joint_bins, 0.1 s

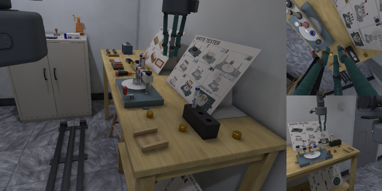R joints -32 60 47 77 -18 67 73, 587 -125 221, 0 1 -100, 87 -50 -1, 31. Torso joints 887. Base. Camera -30 -422 348, 76 50 -42, 58 -82 6

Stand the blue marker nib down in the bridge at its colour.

136 130 129 128 128 128 119 62 128 128 128 128
